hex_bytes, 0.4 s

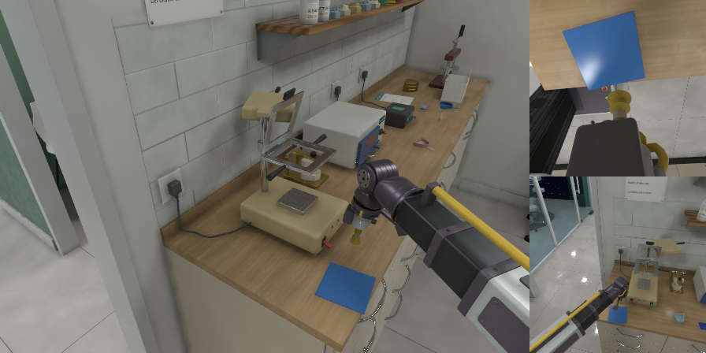R 211 574 626, -11 99 6, 48 0 88, 40. Camera 712, -1 53 85, 100 1 0

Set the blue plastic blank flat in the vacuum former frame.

70370BA7A8196A47F0000
